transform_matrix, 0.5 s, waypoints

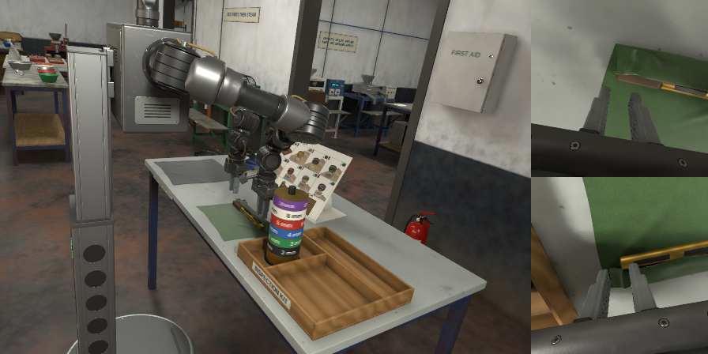R 435 -117 76, 0 0 -100, -6 100 0, 24. L 422 115 76, -1 0 -100, 6 -100 0, 24. Base. Camera -175 -1183 654, 47 82 -34, 88 -45 12
right matrix: -0.998 -0.060 0.000 0.435 -0.060 0.998 -0.001 -0.117 0.000 -0.001 -1.000 0.076; gripper: 0.024
left matrix: 0.998 0.062 -0.005 0.422 0.062 -0.998 -0.001 0.115 -0.005 0.001 -1.000 0.076; gripper: 0.024
base: 0.000 0.000 0.000

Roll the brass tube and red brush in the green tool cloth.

right matrix: -0.998 -0.060 0.000 0.483 -0.060 0.998 -0.001 -0.114 0.001 -0.001 -1.000 0.067
left matrix: 0.998 0.062 -0.003 0.469 0.062 -0.998 -0.001 0.111 -0.003 0.001 -1.000 0.067
